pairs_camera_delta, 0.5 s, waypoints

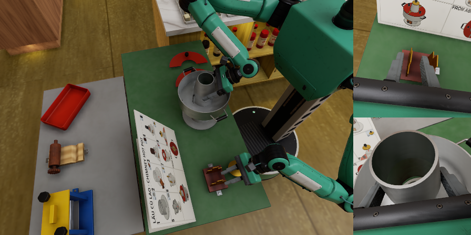R 122 -127 927, -79 32 52, -3 -87 49, 93. L 198 239 833, -70 49 52, -24 -84 48, 30. Base. Camera 970, -2 -49 -87

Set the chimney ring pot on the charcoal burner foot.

R: position x=+1 y=+17 z=+30 rotation rx=-0.2 ry=+0.0 rz=+0.9 grip=-10 | L: rotation rx=-0.1 ry=+0.2 rz=+0.3 | base forward=+0 left=+0 turn_left=+0.0
